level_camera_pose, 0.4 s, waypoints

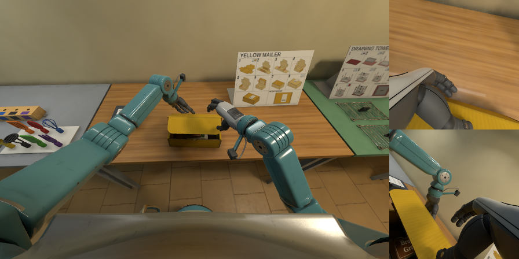R 76 379 319, -25 85 46, -42 -53 74, 60, tips 15 9 124, 21 84 125, 4 85 125. L -29 501 465, 72 67 -19, 46 -66 -59, 63, tips 15 -7 124, 21 -85 125, 4 -85 125. Base. Head 0 55. Camera 592, 0 82 58, 100 0 0
R519595330475585546458447574060t500500500i500500500m500500500 L493625366572567481546434441063t500500500i500500500m500500500 B500500500 E500500

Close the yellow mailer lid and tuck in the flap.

R495592329478576561474435571060t500499499 L493626366572567481546434440060t496497500i500499500
